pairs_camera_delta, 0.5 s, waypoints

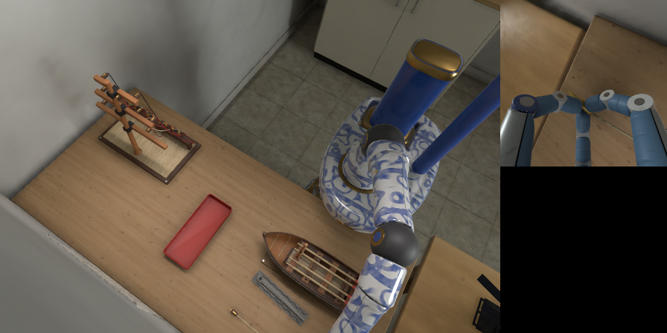R 234 622 947, 32 67 67, -73 -28 62, 6, tips 0 -11 131, 10 5 132, -10 5 132. Base. Camera 1152, 6 -47 -88

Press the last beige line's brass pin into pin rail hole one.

position x=-24 y=-32 z=-22 rotation rx=-2.0 ry=-6.5 rz=-4.2 grip=-6 thumb thumb_x=+0 thumb_y=+0 thumb_z=+0 index index_x=-6 index_y=-1 index_z=-5 middle middle_x=+7 middle_y=-1 middle_z=-5
